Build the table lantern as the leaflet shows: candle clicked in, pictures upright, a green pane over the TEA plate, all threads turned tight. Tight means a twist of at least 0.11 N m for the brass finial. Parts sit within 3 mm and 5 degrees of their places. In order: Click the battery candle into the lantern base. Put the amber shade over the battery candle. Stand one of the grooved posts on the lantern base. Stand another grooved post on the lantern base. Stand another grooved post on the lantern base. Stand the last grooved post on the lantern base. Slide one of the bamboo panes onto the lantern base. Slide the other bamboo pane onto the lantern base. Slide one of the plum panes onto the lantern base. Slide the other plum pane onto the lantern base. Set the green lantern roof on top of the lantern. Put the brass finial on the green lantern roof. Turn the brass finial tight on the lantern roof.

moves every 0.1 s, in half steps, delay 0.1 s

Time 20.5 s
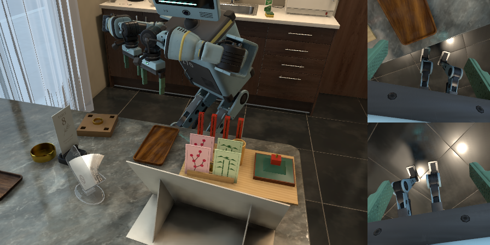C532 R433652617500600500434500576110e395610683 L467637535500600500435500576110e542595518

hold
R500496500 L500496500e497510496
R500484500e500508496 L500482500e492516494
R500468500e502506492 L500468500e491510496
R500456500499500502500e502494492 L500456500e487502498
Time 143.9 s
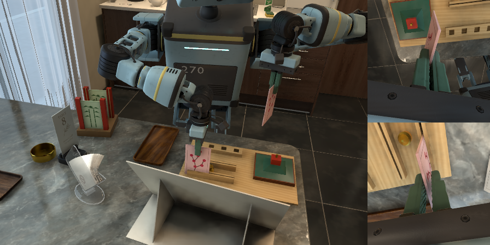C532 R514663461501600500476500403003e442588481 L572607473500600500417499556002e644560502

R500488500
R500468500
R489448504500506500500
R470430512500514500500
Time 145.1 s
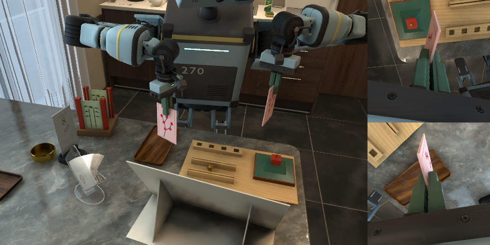C532 R481625474501600499430500429002e406566504 L572607473499600500417499556002e644561502

R413432534502542501500
R422436529501536503500
R435448525501528503500
R455462516502522501500
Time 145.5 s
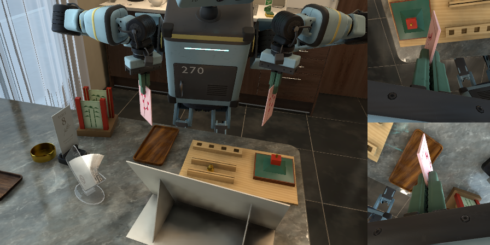C532 R464612480501600499414500449002e396564516 L572607473499600500417499556002e644561501

R473478509502514501500
R489490504
hold
hold
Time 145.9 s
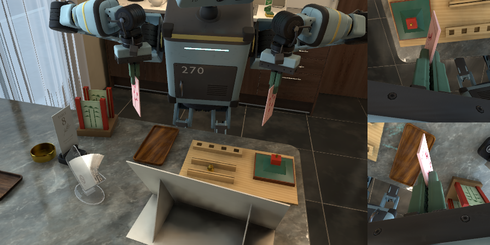C532 R458607483500600500409500459002e392564522 L572607473500600500417499556002e644561501

hold
B500499497
B500496490
B499491479
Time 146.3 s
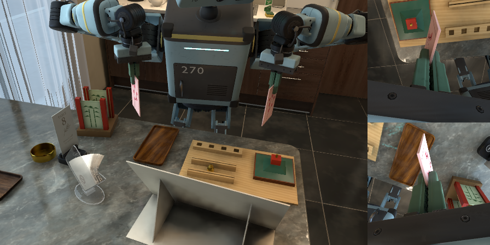C532 R456606483500600500408500460002e391564524 L571607472499600500418499557002e642561500

B498486467
B497482457
B496478448
B496474440
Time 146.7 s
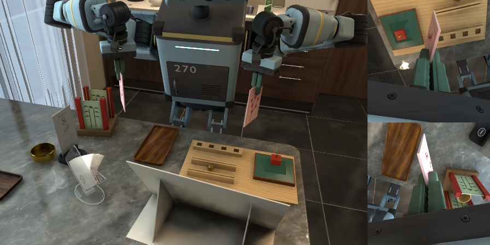C532 R438607494500600500404500472002e379564543 L550607469500600500425499567002e625561488

B496472433
B495470428
B494469424
B494468422
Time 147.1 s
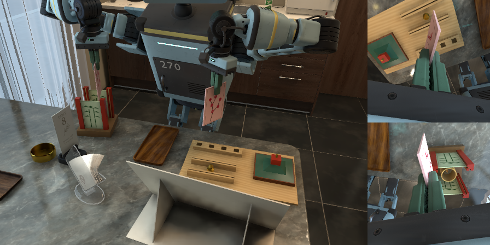C532 R414607515500600500400500490002e366564568 L520607469500600501439499579002e601561475

B494468422
R500500500 B494468424
B495470427
B495472432
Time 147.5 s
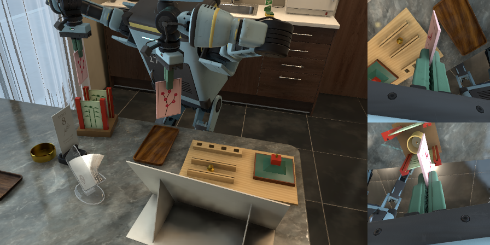C532 R388607551500600500401500517002e355564620 L478607479500600500462500592002e553561463

B495474438
B496477445
B497481454
B498486464
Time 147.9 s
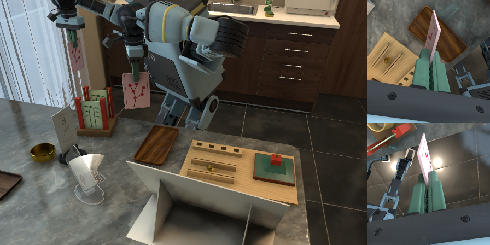C532 R376607577500600500406500533002e356564651 L453607491500600500478500598002e525561462

B499490475
B500494486
hold
hold
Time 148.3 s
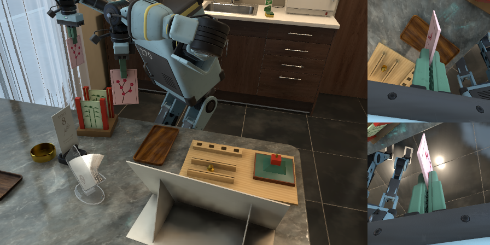C532 R374607585500600500407500538002e357564660 L445607495500600500483500599002e516561463

hold
hold
hold
L491500514500490500500
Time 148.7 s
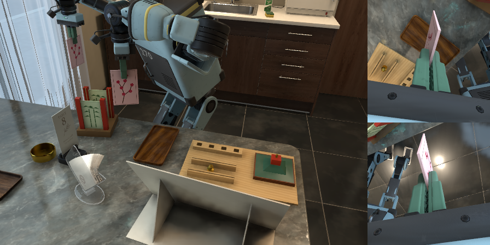C532 R374607584500600500407500538002e357564659 L446607495500600500483499599002e516561463

L480502528500476500500
L469506547500462500500
L457508562500448500500
L450508572500440500500
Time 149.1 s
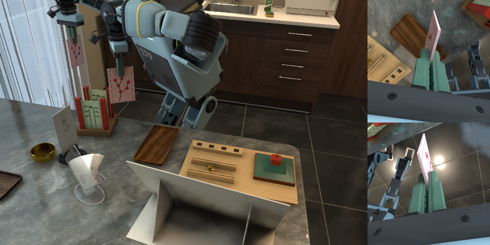C532 R374607584500600500407500538002e357564659 L440608504500600500457500590002e506556465

L447506579500434500500e414470528
L445508583500432500500
L444508582502432501500
L444508580502430501500
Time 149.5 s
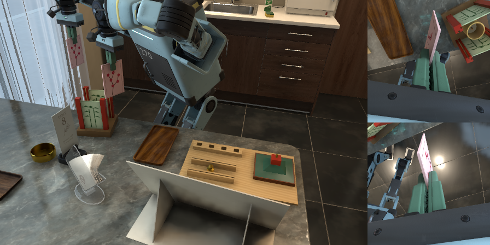C532 R374607585500600500407500538002e357564659 L428610522501600500418501558002e487549473

L446508581499432502500
L449510575499438502500
L457512564499446502500e438494546
L471520542502462501500e455510525
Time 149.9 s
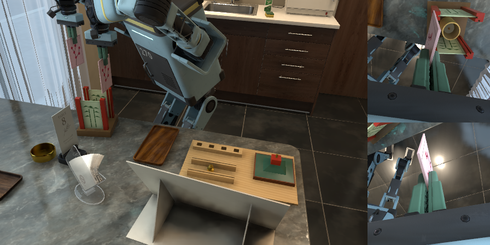C532 R374607585500600500407500538002e357564659 L417612539500600499401501515002e471544485

L485526522502480501500
L495516506
L499506502500498500500
hold
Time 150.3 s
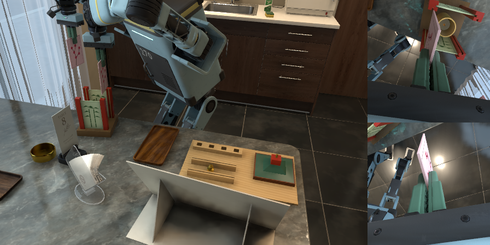C532 R374607584500600500407500538002e357564659 L415616541500600500400500506002e468545487

hold
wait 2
L501498498
hold
L501500498
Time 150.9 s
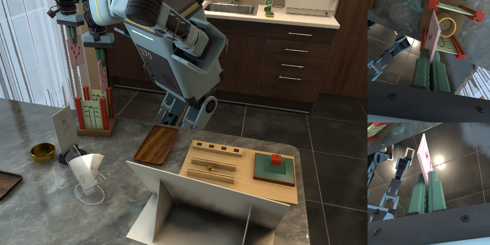C532 R374607585500600500407500538002e357564659 L415616541500600500400500505002e468546487

hold
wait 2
L502506501
L503512499503498499500
L503514499
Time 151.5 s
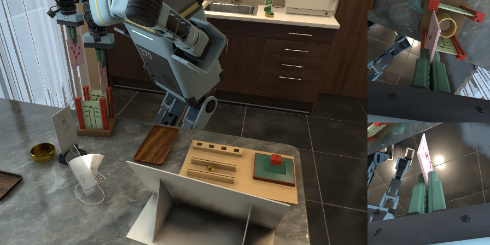C532 R374607585500600500407500538002e357564659 L415617541501600501400501505002e468546486

L501510498
L500510500
L500510500
L500510500
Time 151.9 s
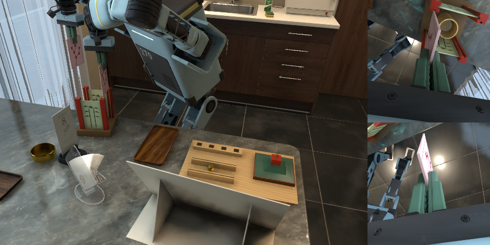C532 R374607585500600500407500538002e357564659 L416620541501600501400501505002e467547485

L500510500
L500508500
hold
hold
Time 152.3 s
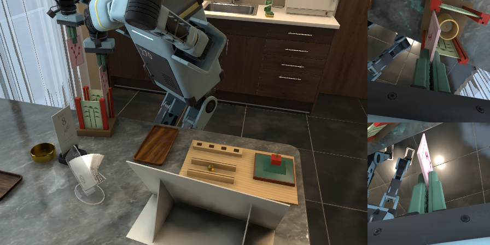C532 R374607585500600500407500538002e357564659 L415621541501600501400501505002e467548485

hold
L500520500
L500544500
L500566500
L500578500e477526502
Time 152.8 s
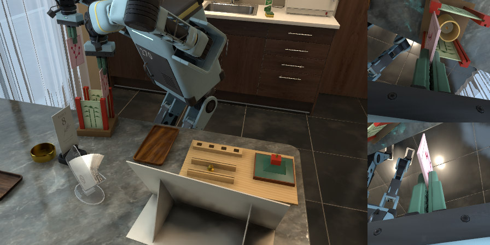C532 R374607585500600500407500538002e357564659 L415628541501600501400501505002e464552485

L500586500
L500584500
L500580500
L501572498
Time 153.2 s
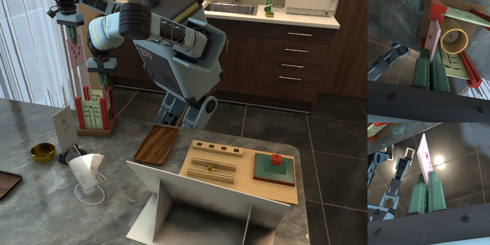C532 R374607585500600500407500538002e357564659 L415646541501600501400501505002e458560485

L500556500
L500538500
L500518500
hold
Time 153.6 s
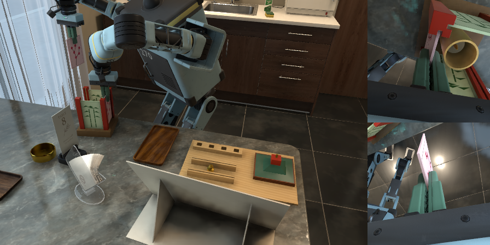C532 R374607585500600500407500538002e357564659 L415657541501600501400501505002e455565485

hold
L501502498500500500520
hold
hold
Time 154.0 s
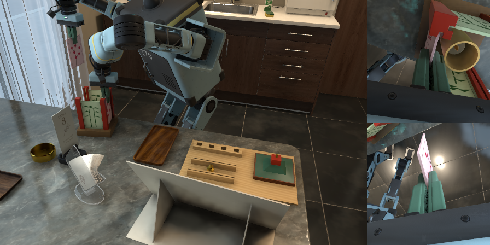C532 R374607585500600500407500538002e357564659 L416657541501600501400501504016e455565485

hold
R504500491500498500500 L499488502e503486504
R509502476500494500500 L499470502
R515506454500490500500 L504450495500506500500
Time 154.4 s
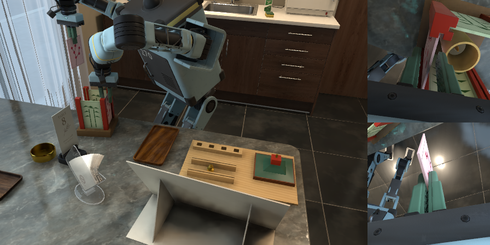C532 R374607583500600500407500537002e357563657 L415655541501600501400501505022e456563486

R524510432500486500500 L512434484500514500500
R529510416500482500500 L524424463500528500500
R532510409500480500500e500486407 L542428440500548500500
R533510407498480499500e508486404 L551432425500562500500
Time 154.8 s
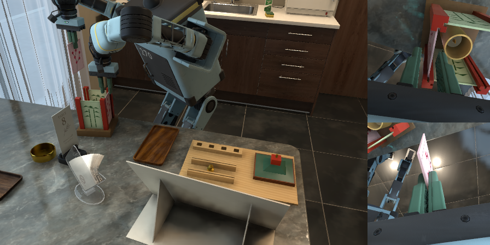C532 R380609568500600501403500526002e356560638 L419641535500600501402500521022e469557478

R533510407498480499500e511492406 L555434422500566500500
R531512411497480501500e516498406 L555432422500568500500
R529514416497482501500e519502414 L555434422498568499500
R525520434498486499500 L555434422498566499500
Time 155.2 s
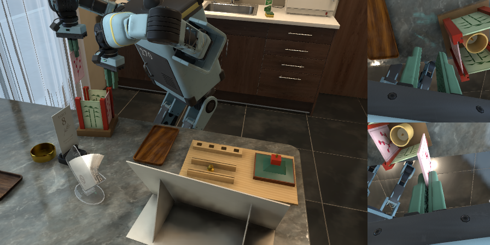C532 R387611548500600500401500511002e359560618 L431626518499600501424499566022e492556467

R514526462500492500500 L555434422498566499500
R506522483500496500500 L550438427498562499500e589512485
L543446436499554497500e572508492
L533456449499542497500
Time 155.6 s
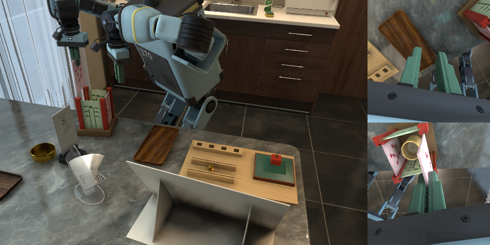C532 R390616540501600500400501505002e360562612 L442612502499600500463499593022e512559463

L523470465498530499500
L512484479498518499500
L504494491
hold
